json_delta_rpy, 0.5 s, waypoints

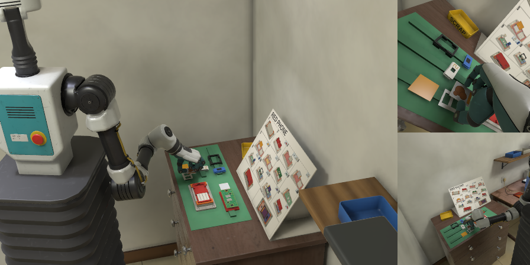R 369 -384 29, 0 0 -100, 33 -95 0, 19, tips 17 23 107, 17 69 108, 6 45 64, -10 42 58, -21 41 53. Base. Camera -1275 -688 1196, 85 14 -51, 13 -99 -5

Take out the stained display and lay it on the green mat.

{"arm": {"position": {"x": 102.0, "y": 50.5, "z": -10.4}, "rotation": {"roll": -0.6, "pitch": -0.3, "yaw": 0.1}, "grip": 0.04, "thumb": {"thumb_x": -0.1, "thumb_y": 3.6, "thumb_z": -1.4}, "index": {"index_x": 0.7, "index_y": -4.9, "index_z": -1.7}, "middle": {"middle_x": 0.0, "middle_y": 0.0, "middle_z": -0.1}, "ring": {"ring_x": -0.5, "ring_y": -0.5, "ring_z": 0.5}, "little": {"little_x": 0.4, "little_y": 0.0, "little_z": 0.0}}, "base": {"forward": -0.2, "left": 0.0, "turn_left": 0.0}}
